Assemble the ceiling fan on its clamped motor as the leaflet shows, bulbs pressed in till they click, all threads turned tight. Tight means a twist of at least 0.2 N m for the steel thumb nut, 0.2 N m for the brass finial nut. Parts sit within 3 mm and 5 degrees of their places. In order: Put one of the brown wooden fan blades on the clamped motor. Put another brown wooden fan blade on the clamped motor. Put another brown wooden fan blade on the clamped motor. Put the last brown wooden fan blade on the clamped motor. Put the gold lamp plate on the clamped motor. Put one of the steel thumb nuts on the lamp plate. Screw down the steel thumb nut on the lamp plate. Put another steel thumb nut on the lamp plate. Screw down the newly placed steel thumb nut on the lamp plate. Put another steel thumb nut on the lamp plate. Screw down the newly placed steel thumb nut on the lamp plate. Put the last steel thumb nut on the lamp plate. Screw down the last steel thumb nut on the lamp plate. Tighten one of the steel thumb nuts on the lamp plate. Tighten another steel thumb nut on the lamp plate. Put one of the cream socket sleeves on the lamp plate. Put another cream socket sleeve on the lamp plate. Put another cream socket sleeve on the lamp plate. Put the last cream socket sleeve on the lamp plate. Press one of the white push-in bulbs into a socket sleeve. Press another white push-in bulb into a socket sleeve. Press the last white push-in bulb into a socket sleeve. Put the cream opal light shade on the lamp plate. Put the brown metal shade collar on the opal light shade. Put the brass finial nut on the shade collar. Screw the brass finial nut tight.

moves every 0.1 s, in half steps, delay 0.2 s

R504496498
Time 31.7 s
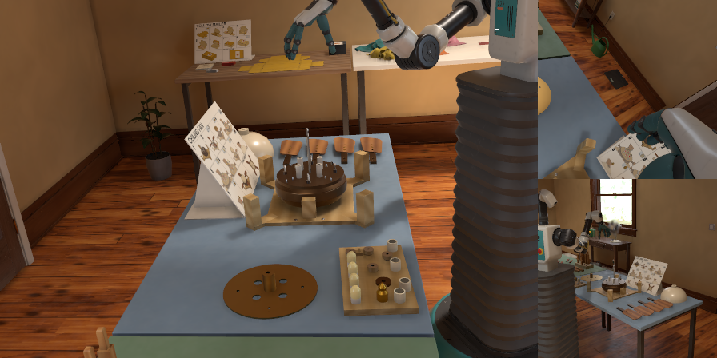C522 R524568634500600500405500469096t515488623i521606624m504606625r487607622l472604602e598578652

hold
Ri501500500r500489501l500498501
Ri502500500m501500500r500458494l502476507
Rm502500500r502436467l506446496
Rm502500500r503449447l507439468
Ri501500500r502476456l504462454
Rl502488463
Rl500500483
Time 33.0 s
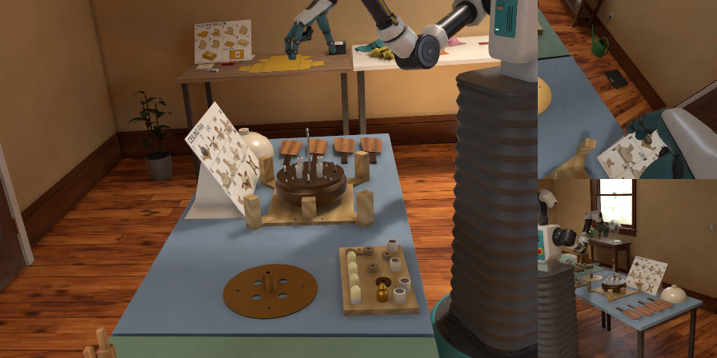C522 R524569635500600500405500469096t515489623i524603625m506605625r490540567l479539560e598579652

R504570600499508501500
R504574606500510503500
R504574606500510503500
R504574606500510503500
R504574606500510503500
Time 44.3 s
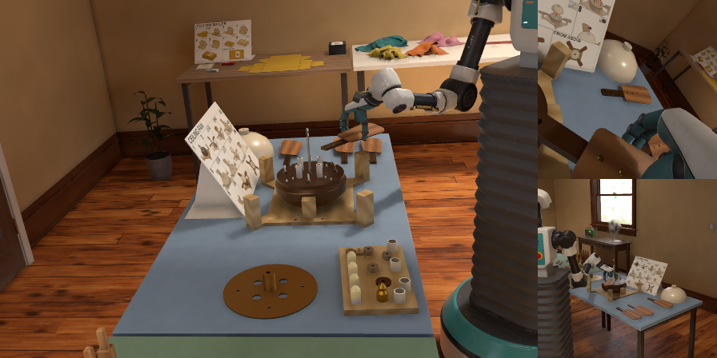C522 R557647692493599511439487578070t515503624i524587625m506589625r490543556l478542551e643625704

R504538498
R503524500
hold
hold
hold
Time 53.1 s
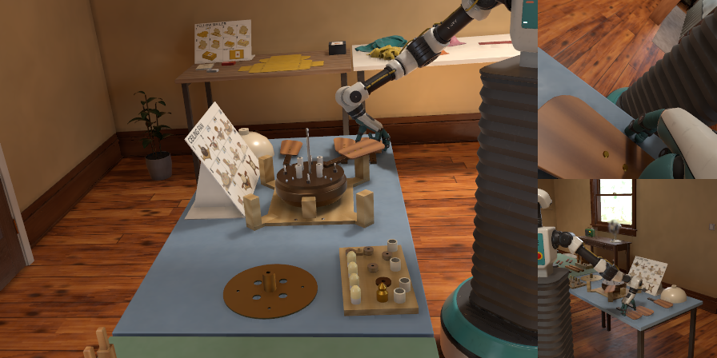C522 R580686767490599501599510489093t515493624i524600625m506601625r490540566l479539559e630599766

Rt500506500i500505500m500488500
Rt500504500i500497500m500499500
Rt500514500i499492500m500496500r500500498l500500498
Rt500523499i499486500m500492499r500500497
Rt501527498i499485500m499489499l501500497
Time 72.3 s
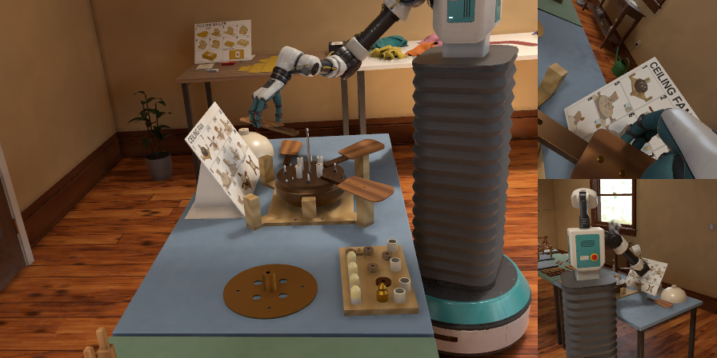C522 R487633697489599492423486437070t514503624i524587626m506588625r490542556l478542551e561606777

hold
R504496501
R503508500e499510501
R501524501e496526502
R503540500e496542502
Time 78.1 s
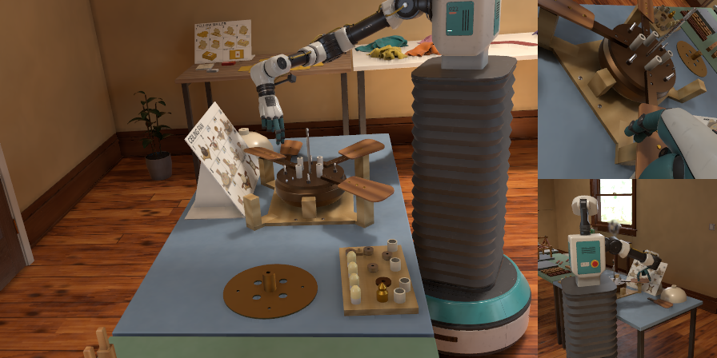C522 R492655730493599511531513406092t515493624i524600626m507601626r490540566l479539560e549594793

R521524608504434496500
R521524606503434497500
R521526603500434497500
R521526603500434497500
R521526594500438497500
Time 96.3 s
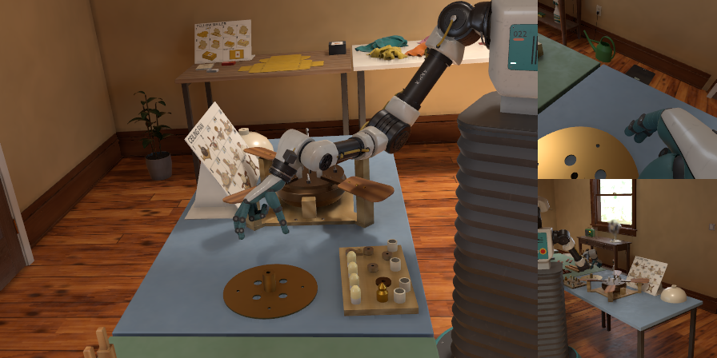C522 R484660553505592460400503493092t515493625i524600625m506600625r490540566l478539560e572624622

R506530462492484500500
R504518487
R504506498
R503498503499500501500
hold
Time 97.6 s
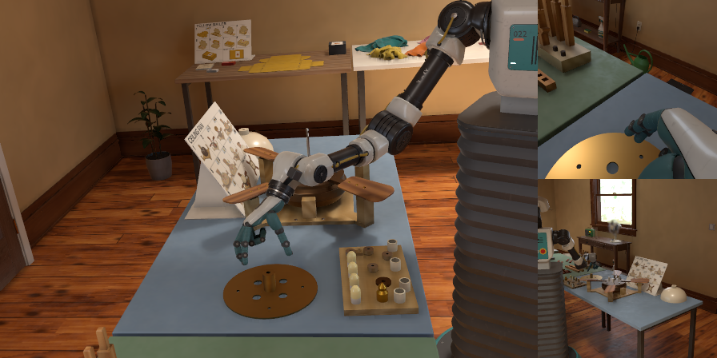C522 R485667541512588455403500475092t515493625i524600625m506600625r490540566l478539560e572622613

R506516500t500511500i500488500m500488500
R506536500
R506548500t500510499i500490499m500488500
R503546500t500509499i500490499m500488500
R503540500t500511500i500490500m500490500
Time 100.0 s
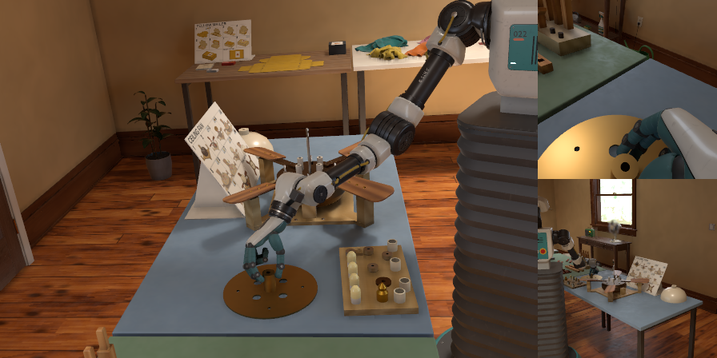C522 R486681541512588455403500475026t515526624i524567625m506568625r490540566l478539560e572621608

Rt503527490i498489496m499488494r500500497l501500497
Rt504537482i497482492m499481491
R501482501t504535484r500500497
R501454501t505536483i497479492m499479491r500500497l500500498
R497422511499498501500l500500498
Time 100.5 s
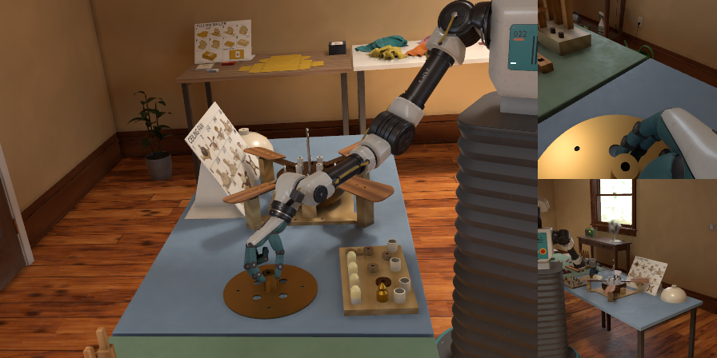C522 R486681541512588455403500475021t515529624i524565625m506567625r490540564l479539557e572621608

R492398531500492500500i497480493r500500497l501501498
R489394553501486501500t504536483r500500497l501501498
R485394568501480501500
R484398575503478500500t502536483r500501497l500500498
R479396577503476500500
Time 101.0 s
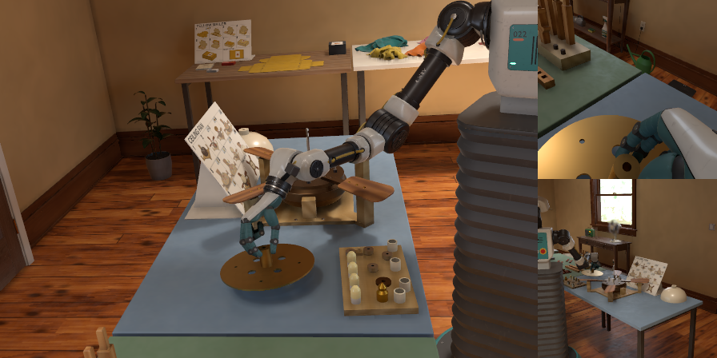C522 R484663546514589456404500471019t517530624i523563625m504565625r490540560l479540554e570622619

R482396574501478501500
R483392573501478501500t501536483r499501499l500501499
R485390571503478503500
R483388570501480501500
R485390568501480501500t501536483r500501499l500501499
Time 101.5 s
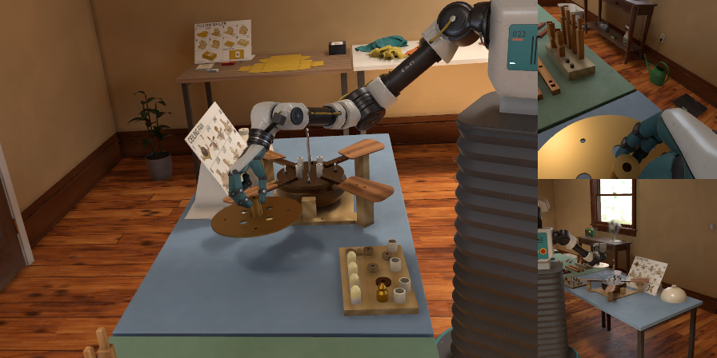C522 R480639565521590461412500453019t517530624i523563625m504565625r490541557l479540552e558610641

R487398563501482501500
R489408558501484501500
R491422550501486501500
R494444533
R499470516500496500500
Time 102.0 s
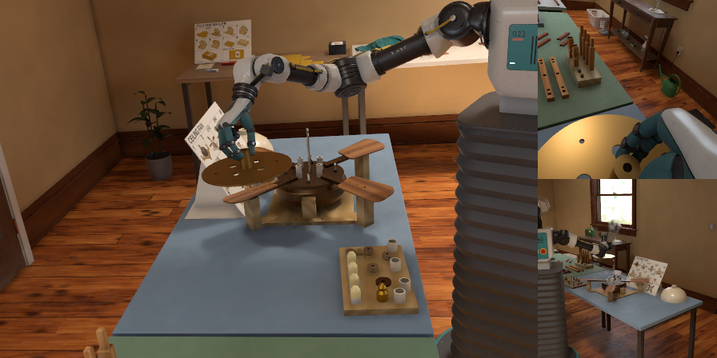C522 R476615582525591467421500439019t516530624i523563625m504565625r490542556l478542551e550590655

hold
Rt500536483m502480491r500501500
hold
hold
hold
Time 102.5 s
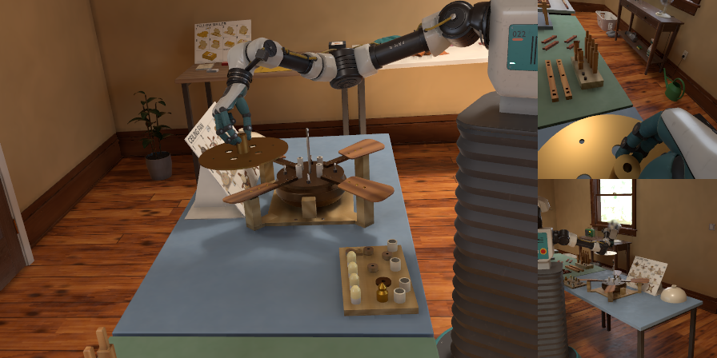C522 R475608586527591468424500436019t516530624i523563625m504566625r490542556l478542551e548586656

R506492503t505536483i498484493
hold
hold
R504494501
Rt509536484i497486495
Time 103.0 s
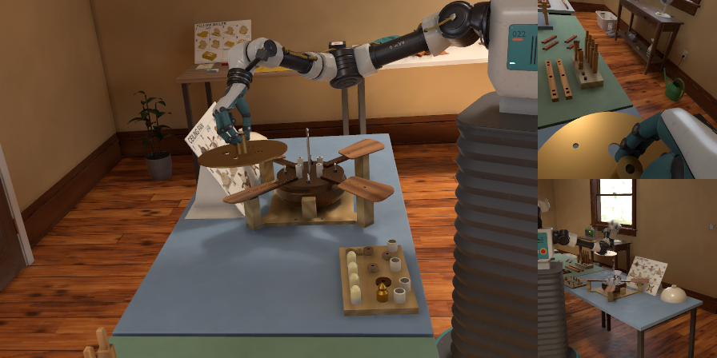C522 R475608587527591468423500436019t510530623i524560624m508567626r490543556l478542551e548585657

B500500499
B500503493
B499509480
B498516465
B497522452
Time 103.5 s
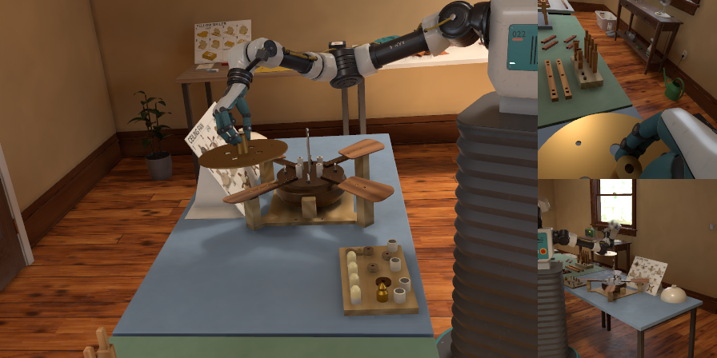C522 R475609588527591468423500436019t513530624i523561625m508567626r490543556l478542551e549585657

Rt507535484i498484494 B497528441
B497532431
B497534426
B497535424
B498535425
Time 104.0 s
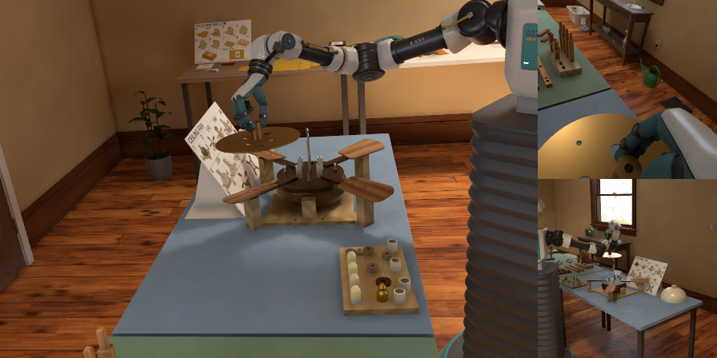C522 R485608615520591464413500451019t514530624i524561625m508566626r490543556l478542551e570585671

Rt506534484i497485494m498480490 B498533428
B497530433
B497525444
B498520456
B499514470
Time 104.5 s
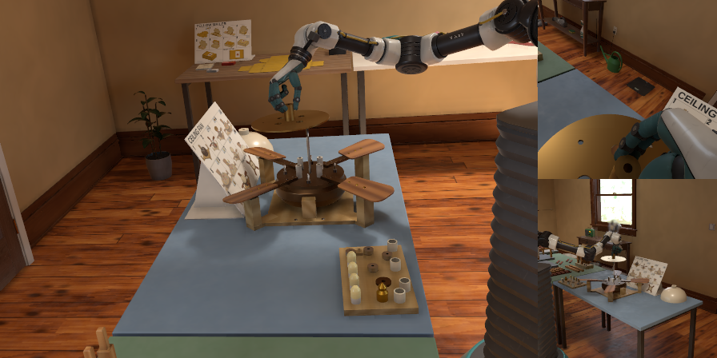C522 R508608650510591459403500476019t515530624i525561625m508566625r490543556l478542551e604585682

Rt504536483 B499507484
hold
hold
hold
hold
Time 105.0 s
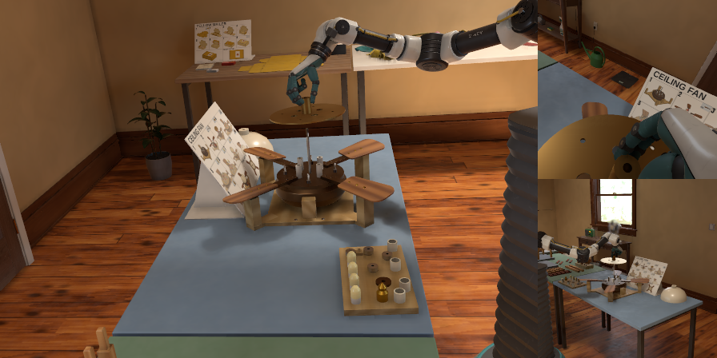C522 R518608662506591459401500485019t517530624i525561625m508565625r490543556l478542551e617585683

hold
hold
hold
hold
hold
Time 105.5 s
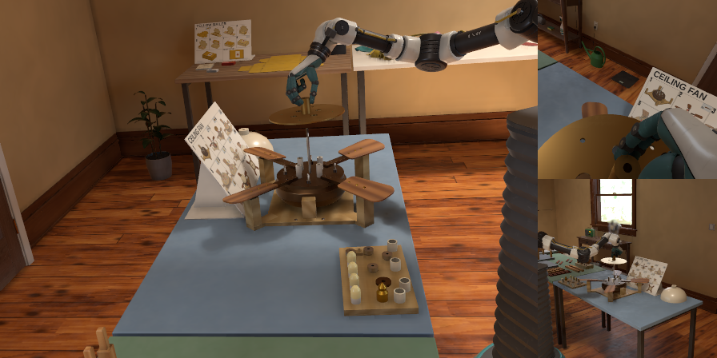C522 R518608662506591459401500485019t517530624i525561625m508565625r490543556l478542551e617585684

hold
R504502496503490503500
R504510493504480504500
R503512489506474506500
R503512489506474506500
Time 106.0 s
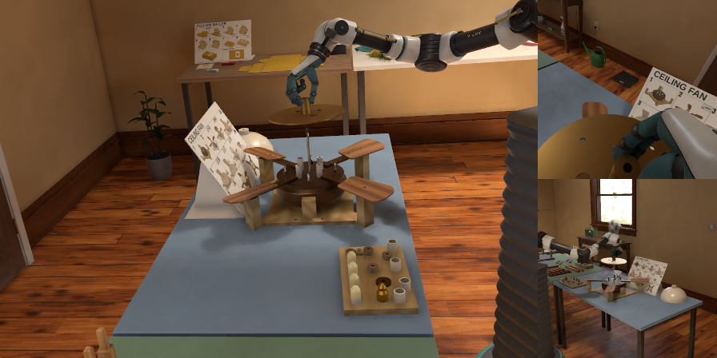C522 R518609662507591459402499483019t517530624i525561625m508565625r490543556l478542551e617586683

R504518493504482504500
R504524498
R506516500
hold
hold
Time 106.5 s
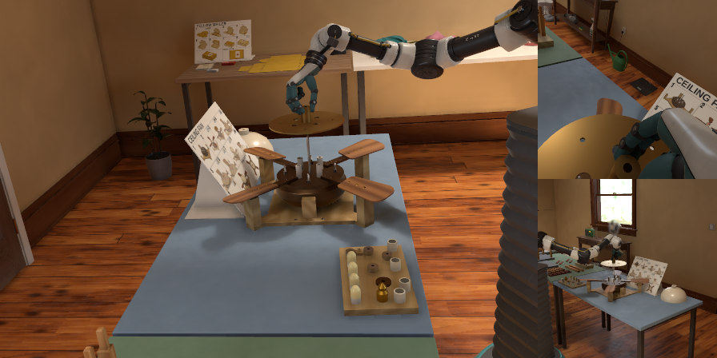C522 R518615661510593464406497466019t517530624i525561625m508565625r490543556l478542551e613589678

hold
R504494498501500501500
R503494497503500503500
hold
R504496498501500501500
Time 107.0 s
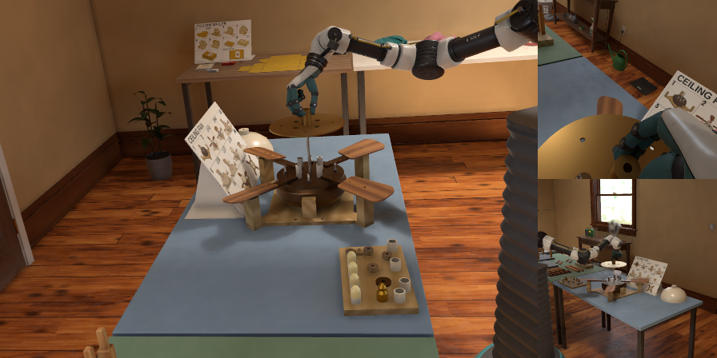C522 R518617661510593465406497466019t517530624i525561625m508565625r490543556l478542551e614590678

R504502498
R504504498
R504504498
R504504498
R504504498
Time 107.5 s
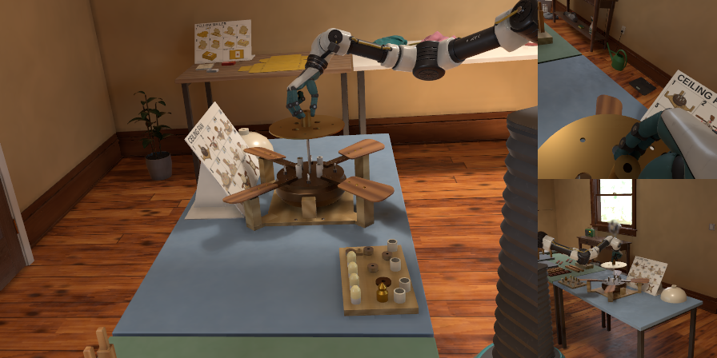C522 R518618661509593466406497466019t517530624i525561625m508565625r490543556l478542551e614590678

R504504498
R506504500
R506504500
R503504500
R504502498
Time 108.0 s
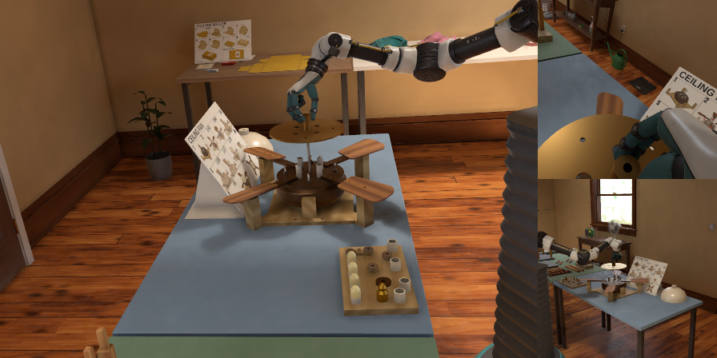C522 R518621660509593466406497466019t517530624i525561625m508565625r490543556l478542551e615591678

R504502498
R504504498
R504504498
R504504498
R504504498
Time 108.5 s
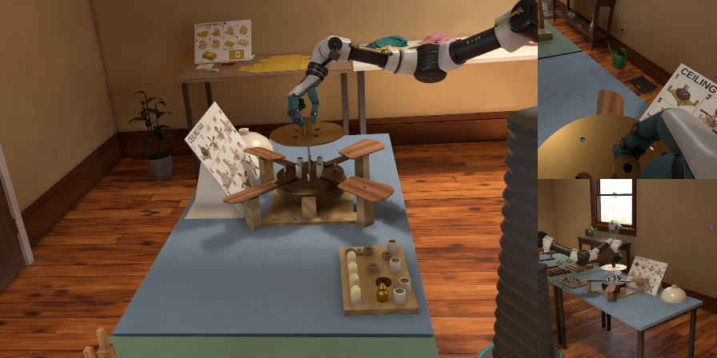C522 R518624661509593466406497466019t517530624i525561625m508565625r490543556l478542551e615592678

R504504498
R504502498
R504498498
hold
hold
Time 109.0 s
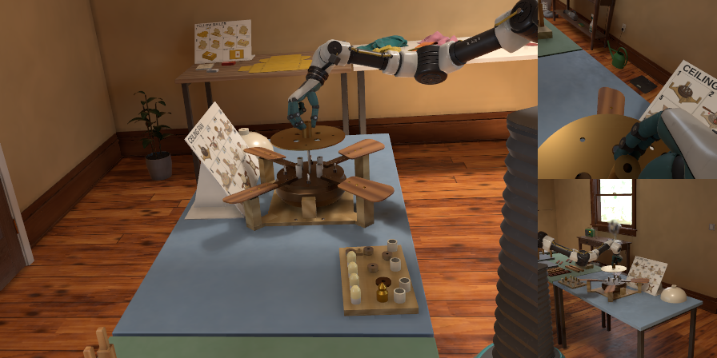C522 R518627661509593466406497466019t517530624i525561625m508565625r490543556l478542551e615593677

hold
R504516498
R504540498
R504556498
R503552500
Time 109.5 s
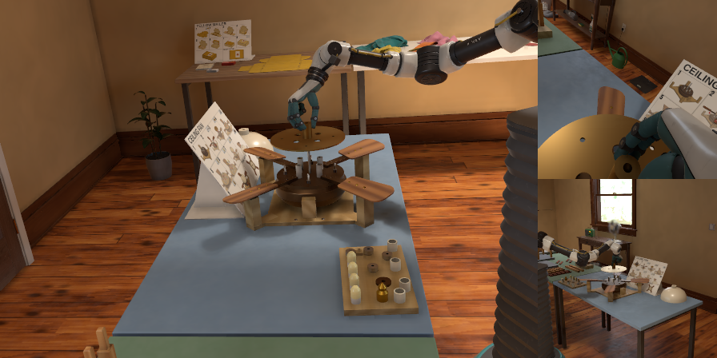C522 R518628661509594466406496466019t517530624i525561625m508565625r490543556l478542551e615594677

R503544500
R504534498
R504514498501500501500
hold
R504492498
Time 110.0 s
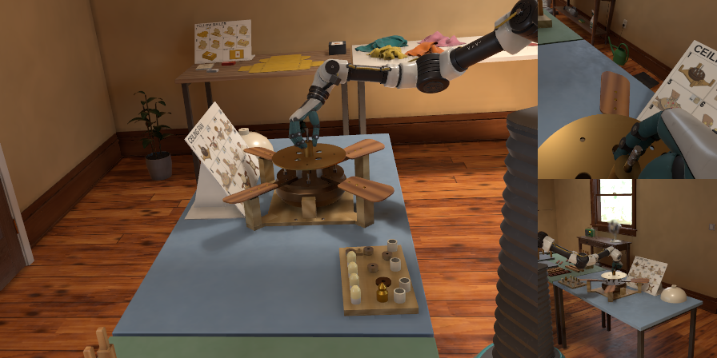C522 R518643661509593466406497466019t517530624i525561625m508565625r490543556l478542551e615599673

hold
R504492498500502500500
R503492500500512500500
R504492501500522500500
R507494501500524500500
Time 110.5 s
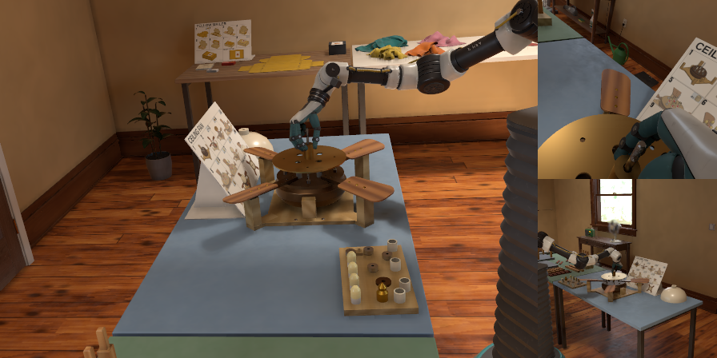C522 R518644661509594466406497466019t517530624i525561625m508565625r490543556l478542551e615600673

R506492500499520499500
R504492498500512500500
hold
hold
R501492499500494500500
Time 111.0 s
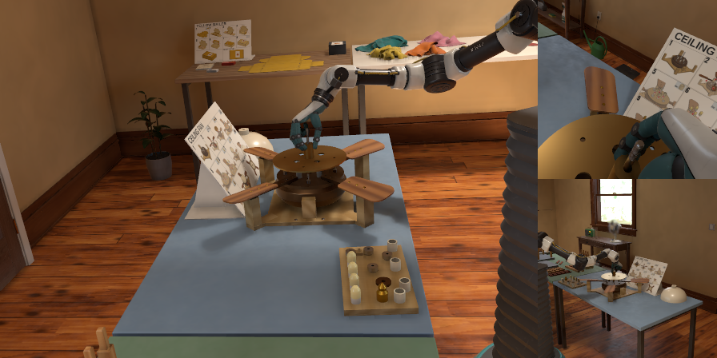C522 R518644661504593464402497482019t517530624i525561625m508565625r490543556l478542551e621600677

R501492499497490500500
R501492499497492500500
R504494498500496500500
hold
R504492498
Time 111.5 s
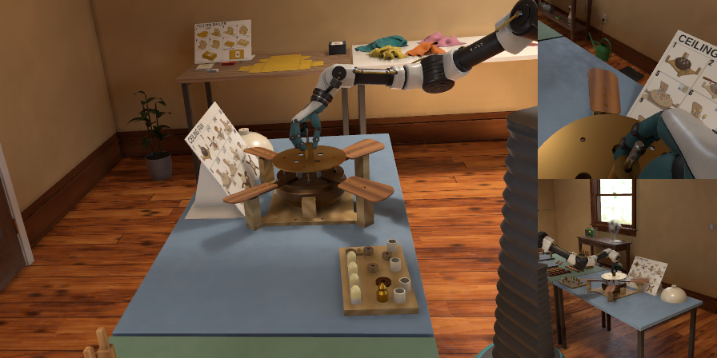C522 R518644661505593464402497478019t517530624i525561625m508565625r490543556l478542551e619600676

hold
hold
hold
R503492500
hold
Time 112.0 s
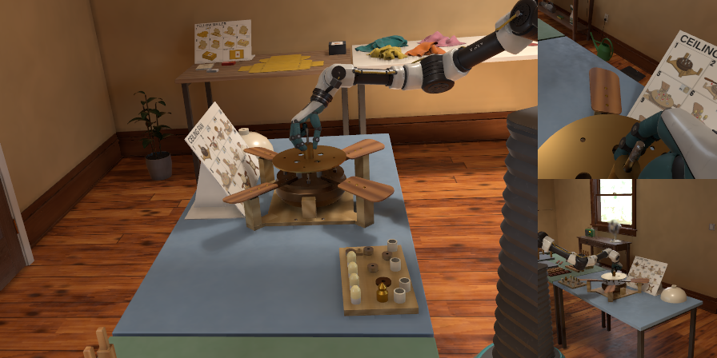C522 R518644661505593464403497478019t517530624i525561625m508565625r490543556l478542551e619600676

hold
hold
R504492498500510500500
R504492498500520500500
R506492500500522500500
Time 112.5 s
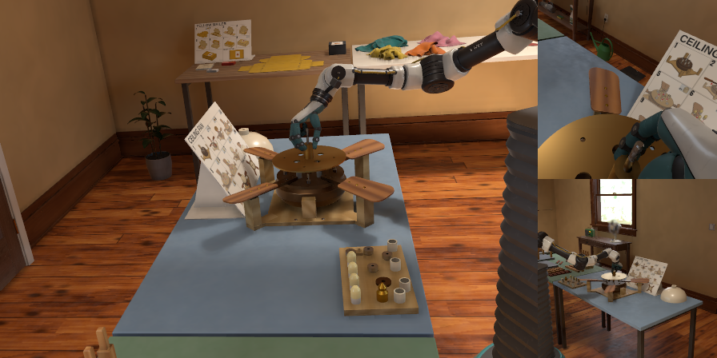C522 R518644661505593464403497478019t517530624i525561625m508565625r490543556l478542551e619600676

R507492498500518503500
R504492498500512503500
R504492498t502536483m498481491
hold
hold
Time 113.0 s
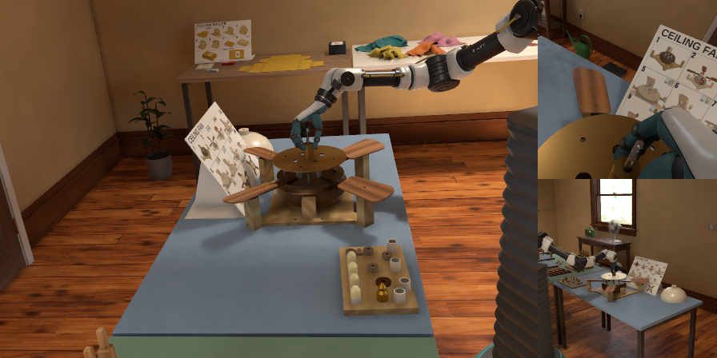C522 R518643661499593464400496493019t517530624i525561625m508565625r490543556l478542551e624601680

R503494497500498500500
R503492497500496500500
R501492499500492500500
R503492500500492500500
R503494500500492500500
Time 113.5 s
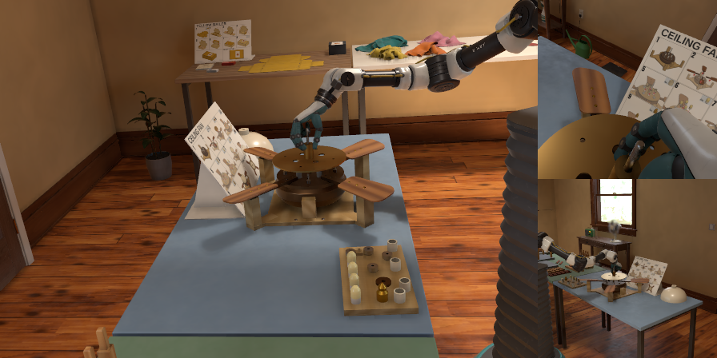C522 R518643660500593463400496492019t516530624i525561625m507566625r490543556l478542551e624601679

R503492500500490500500
R504492498500490500500
R504492498500492500500
R501492499500492500500
R501492499500490500500
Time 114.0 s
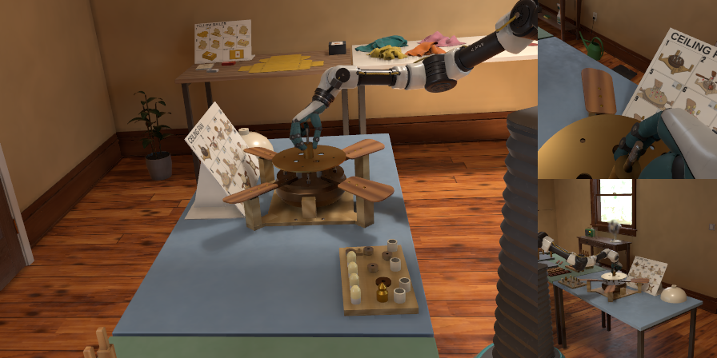C522 R518643661503593463401497484019t516530624i525561625m507566625r490543556l478542551e621600678

R503494497500490500500
R504498498
R503502500
R503504500
R504504498
